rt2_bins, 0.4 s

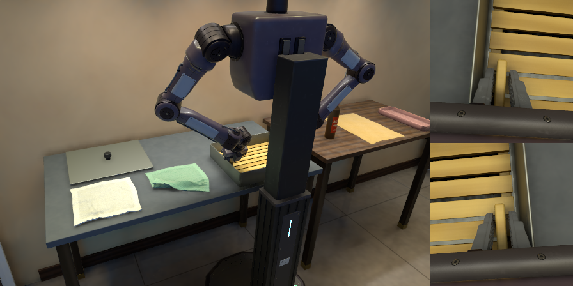R 258 -257 859, 50 0 -87, 0 -100 0, 20. L 259 40 859, 50 0 -87, 0 -100 0, 20. Base. Camera -914 697 1630, 80 -40 -45, -44 -90 2

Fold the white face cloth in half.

0 128 128 133 128 128 128 209 128 128 133 128 128 128 209 128 128 128
